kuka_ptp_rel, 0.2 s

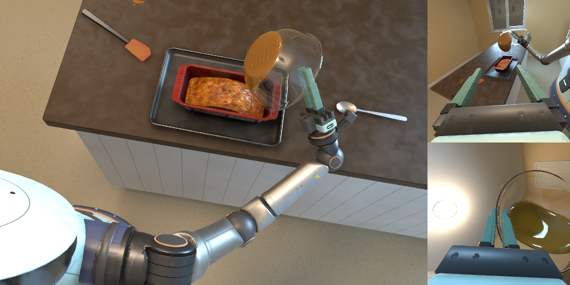R joints 26 26 38 72 -49 74 11, 508 -455 1197, 57 49 66, 49 44 -75, 11. L joints 17 45 31 133 -67 78 -17, 348 201 1234, 44 -88 -16, -90 -44 -3, 80. Torso joints 376. Camera -8 -280 1995, 37 0 -93, 16 -99 6

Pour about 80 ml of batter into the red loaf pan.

R: PTP_REL {A1 0.24, A2 -0.79, A3 0.83, A4 -1.93, A5 1.29, A6 -0.02, A7 0.16}
R: GRIP(0.0)
L: PTP_REL {A1 -0.02, A2 -0.02, A3 -0.03, A4 -0.05, A5 -0.02, A6 0.01, A7 -0.06}
